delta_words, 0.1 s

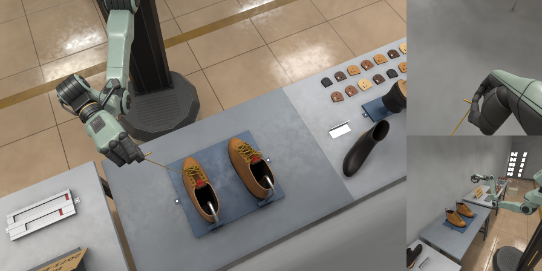R -174 749 251, 58 67 -46, 29 -71 -65, 0, tips 22 48 129, 25 64 131, 8 54 76, -14 51 68. Camera 1236, -2 92 39, 100 2 0

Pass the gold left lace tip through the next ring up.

R down 1 tipaway 0 open 1t501507496i502494496m500500500r500499501
